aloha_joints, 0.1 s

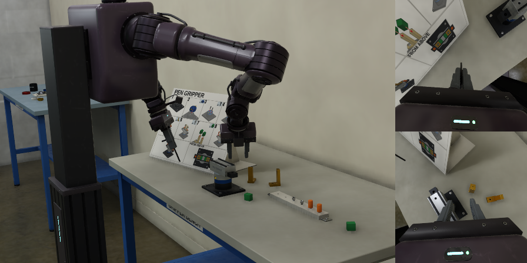R joints 72 47 -104 114 -36 -21 -99, 426 -43 119, 25 45 -86, 87 -49 1, 42. L joints 84 84 -125 133 -35 -25 -100, 321 235 110, 25 -23 -94, -65 -76 1, 5. Torso joints 830. Base. Camera -551 -1636 621, 45 86 -22, 88 -47 -5
[1.464, 1.464, -2.187, 2.315, -0.613, -0.437, -1.741, 0.04, 1.258, 0.825, -1.823, 1.992, -0.623, -0.366, -1.734, 0.38, 0.830, 0.000, 0.000, 0.000]

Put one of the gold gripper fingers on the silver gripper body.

[1.467, 1.468, -2.185, 2.320, -0.617, -0.437, -1.740, 0.00, 1.208, 0.795, -1.819, 1.955, -0.541, -0.498, -1.602, 0.38, 0.829, 0.000, 0.000, 0.000]
